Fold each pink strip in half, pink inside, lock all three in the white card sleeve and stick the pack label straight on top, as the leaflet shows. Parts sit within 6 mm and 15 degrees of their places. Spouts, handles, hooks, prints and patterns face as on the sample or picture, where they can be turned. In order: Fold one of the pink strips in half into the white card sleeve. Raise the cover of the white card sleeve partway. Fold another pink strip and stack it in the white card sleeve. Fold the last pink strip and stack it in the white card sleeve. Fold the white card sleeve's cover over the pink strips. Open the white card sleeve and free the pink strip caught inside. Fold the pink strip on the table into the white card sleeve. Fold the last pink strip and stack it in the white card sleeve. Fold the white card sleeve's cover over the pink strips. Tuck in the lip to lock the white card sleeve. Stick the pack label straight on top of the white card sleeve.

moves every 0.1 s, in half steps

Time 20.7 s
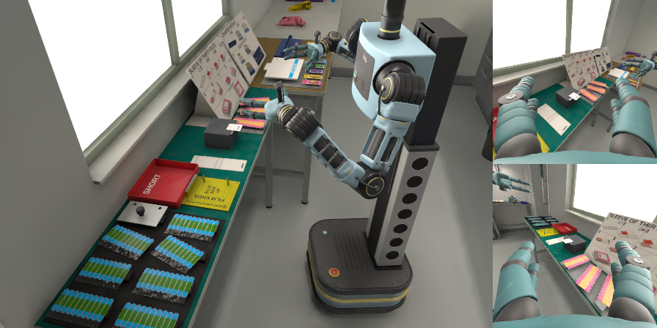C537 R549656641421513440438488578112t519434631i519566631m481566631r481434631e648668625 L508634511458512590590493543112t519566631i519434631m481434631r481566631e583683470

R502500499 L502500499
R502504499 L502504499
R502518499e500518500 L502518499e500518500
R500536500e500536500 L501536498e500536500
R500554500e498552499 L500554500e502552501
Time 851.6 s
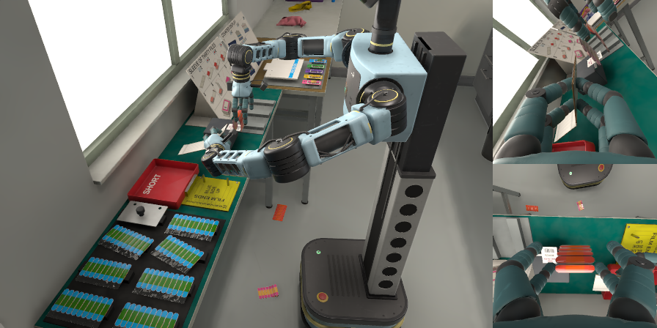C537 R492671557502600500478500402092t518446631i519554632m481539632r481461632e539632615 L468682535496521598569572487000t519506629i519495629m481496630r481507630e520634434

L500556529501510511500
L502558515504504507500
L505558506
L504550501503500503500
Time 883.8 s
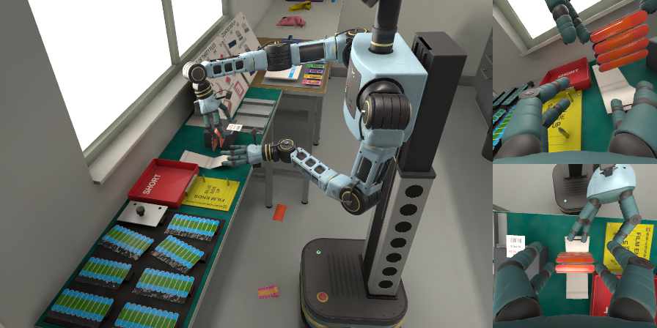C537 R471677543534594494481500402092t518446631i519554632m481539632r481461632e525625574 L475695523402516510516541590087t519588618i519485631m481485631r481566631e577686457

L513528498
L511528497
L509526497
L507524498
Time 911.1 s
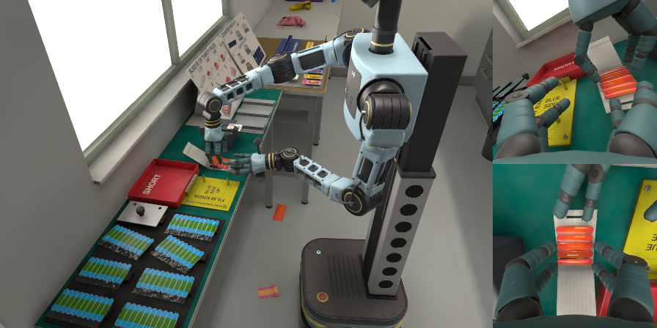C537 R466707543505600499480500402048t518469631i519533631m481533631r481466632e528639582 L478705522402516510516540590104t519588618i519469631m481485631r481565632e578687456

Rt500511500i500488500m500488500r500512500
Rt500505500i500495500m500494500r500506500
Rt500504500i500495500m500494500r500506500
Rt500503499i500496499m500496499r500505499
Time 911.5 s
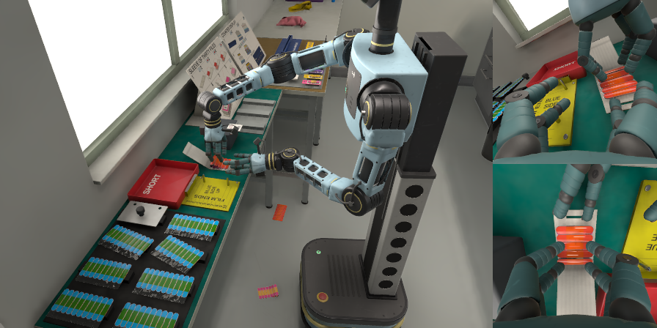C537 R466707543505600499480500402029t518478631i519523631m481523631r481476632e528639582 L478705522402516510516540590104t519588618i519469631m481485631r481565632e578687456

Rt500506498i500491497m500491497r500510497
Rt500502499i500497499m500497499r500504499
Rt500499500i500500501m500500501r500500501
Rt500497501m500503501r500497501
Rm500502501r500498501
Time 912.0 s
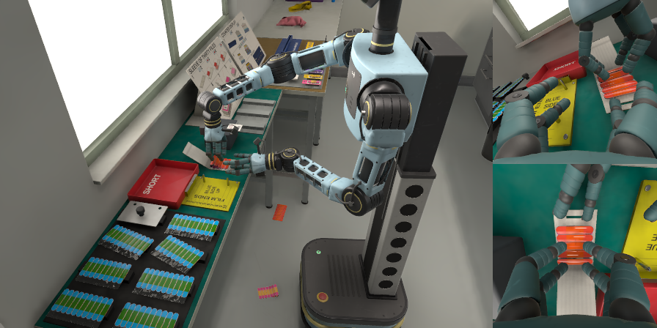C537 R466707543505600499480500402022t518481630i519519630m481519631r481481631e528639582 L478705522402516510516540590104t519588618i519469631m481485631r481565632e578687456

hold
hold
R498508499501500502500
R496518501501500504500
R496522501
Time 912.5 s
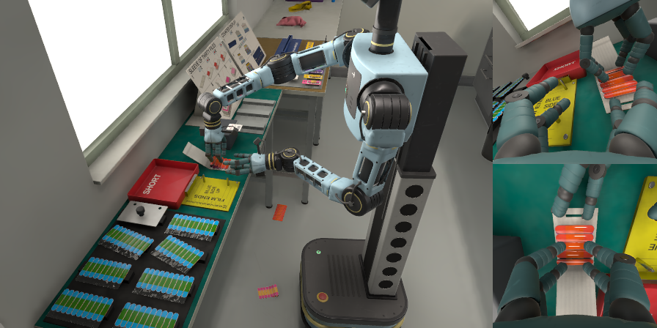C537 R465709543504600499480500402024t518480631i519520631m481520631r481480631e528640581 L478705522402516510516540590104t519588618i519469631m481485631r481565632e578687456

R498522501501500502500
R500518500
R506512500
R511508499
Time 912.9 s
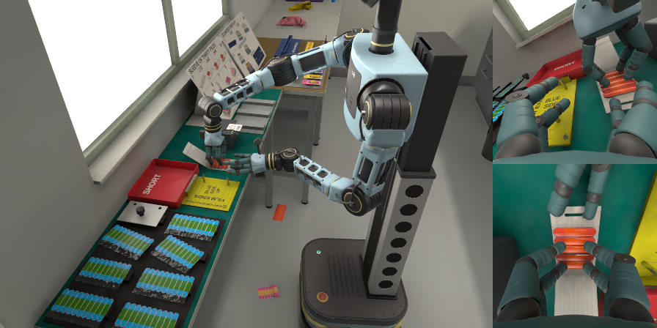C537 R465712543503600500480500402024t518480631i519520631m481520631r481480631e528641580 L478705522402516510516540590104t519588618i519469631m481485631r481565632e578687456

R513504498
hold
R507500498
hold
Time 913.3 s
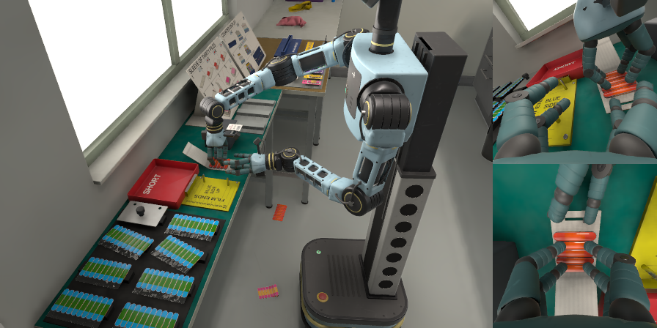C537 R467712543503600500480500402024t518480631i519520631m481520631r481480631e529642582 L478705522402516510516540590104t519588618i519469631m481485631r481565632e578687456

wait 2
R502500501
R504502499
R507502498
R509502499
R511502499
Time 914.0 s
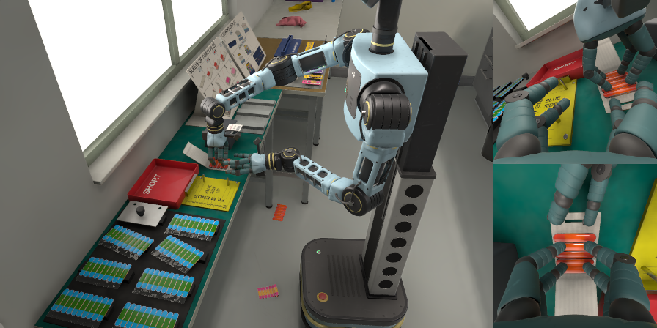C537 R467713542503600500480500402024t518480631i519520631m481520631r481480631e529642582 L478705522402516510516540590104t519588618i519469631m481485631r481565632e578687456

R511502499
R509502499
hold
Rr500499500
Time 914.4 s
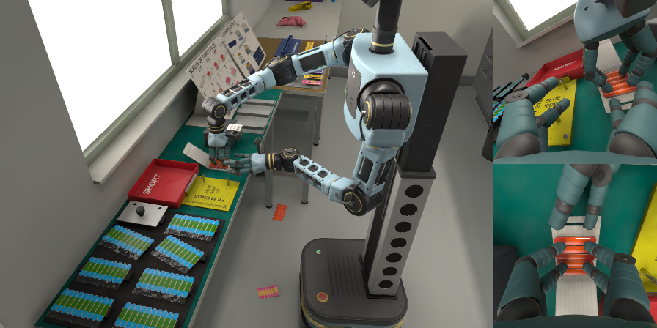C537 R468713542503600500480500402024t518480631i519520631m481520631r481480631e529642584 L478705522402516510516540590104t519588618i519469631m481485631r481565632e578687456

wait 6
Rm500501500
hold
Rm500501501
hold
Rm500501501
Rr500499501
Rm500502501
hold
hold
R498500499
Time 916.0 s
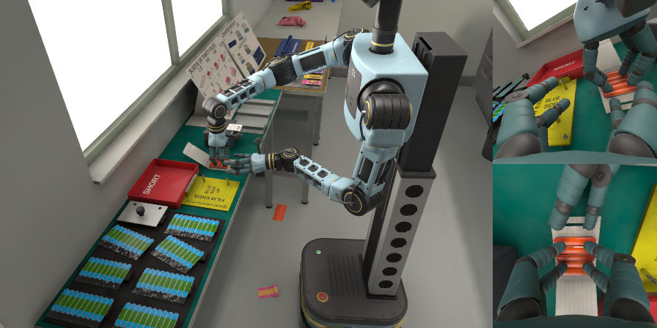C537 R468713542503600500480500402024t518480631i519520631m481520631r481480631e529643584 L478705522402516510516540590104t519588618i519469631m481485631r481565632e578687456

R496498501
R489496503r500498500
R487496502m500502500
R489498503m500501500r500500499
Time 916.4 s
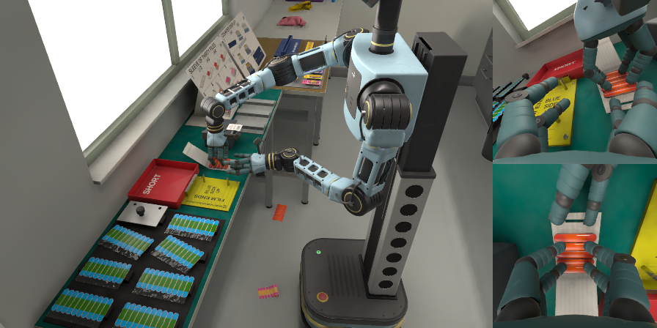C537 R467712543503600500480500402024t518480631i519520631m481521632r481479631e529642582 L478705522402516510516540590104t519588618i519469631m481485631r481565632e578687456

Rm500500499r500501500
Rm500499500r500501500
Rm500499499
Rm500499500
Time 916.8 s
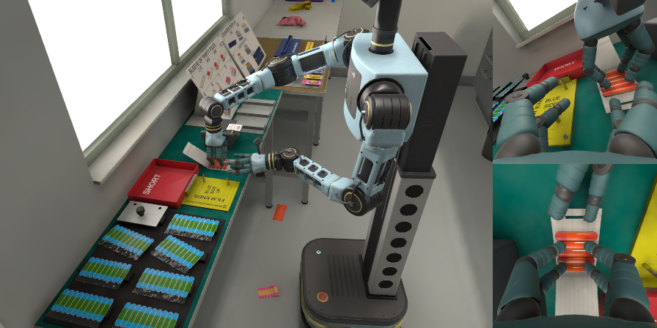C537 R466712543503600500480500402024t518480631i519520631m481521631r481480631e529642581 L478705522402516510516540590104t519588618i519469631m481485631r481565632e578687456

hold
hold
Rt500485500i500512500
Rt500474501i500517502
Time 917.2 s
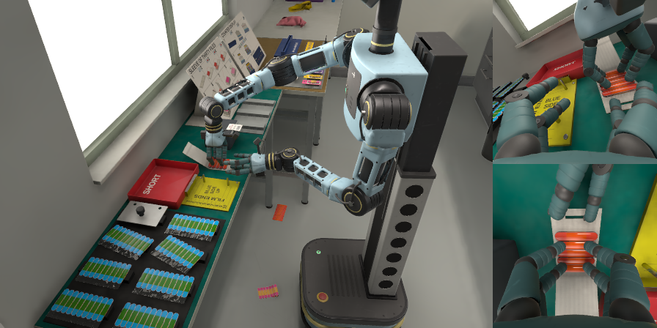C537 R466712543503600500480500402025t518480631i519520631m481520631r481480631e529642581 L478705522402516510516540590104t519588618i519469631m481485631r481565632e578687456

Rt500475500i500517501
Ri500516500
Ri500514498
hold
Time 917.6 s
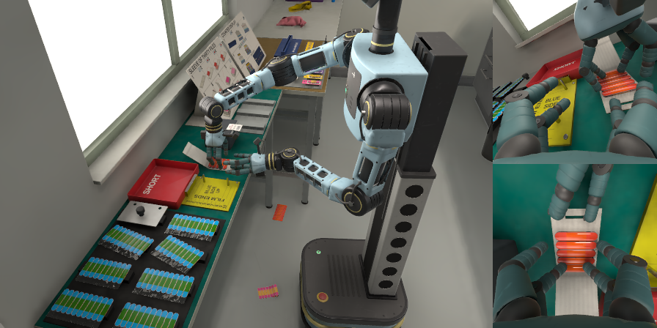C537 R466712543503600500480500402069t518454631i519539632m481520631r481480631e529642581 L478705522402516510516540590104t519588618i519469631m481485631r481565632e578687456

hold
hold
Ri500501500
hold
hold
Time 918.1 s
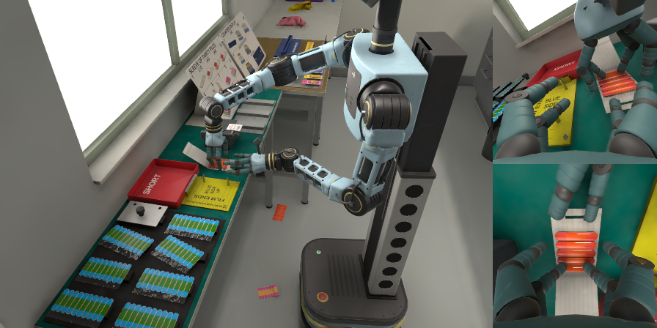C537 R466712543503600500480500402078t518453631i519547631m481520631r481480631e529642581 L478705522402516510516540590104t519588618i519469631m481485631r481565632e578687456

R502502499502500513500e503498524
R502504499504500526500
R504504499507500533500
R506504500507500533500
